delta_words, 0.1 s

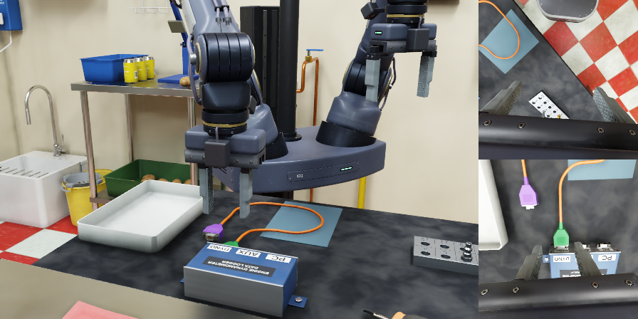R -21 275 656, 0 100 1, 95 0 -30, 48. L 290 131 845, 0 100 0, 91 0 41, 110. Camera 370, 0 29 96, 100 0 0

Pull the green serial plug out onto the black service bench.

R right 1 down 11 near 3 cw 2 L right 0
